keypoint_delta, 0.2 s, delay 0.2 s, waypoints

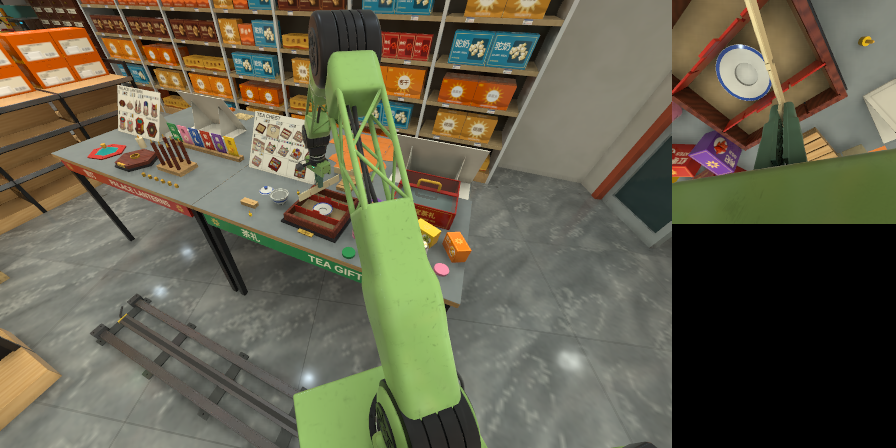R -71 645 919, 3 100 2, -66 0 76, 3. Base. Head -16 43. Camera 745, 0 69 73, 100 0 0

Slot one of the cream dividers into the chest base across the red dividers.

R471503463498501508497501494 B500500500
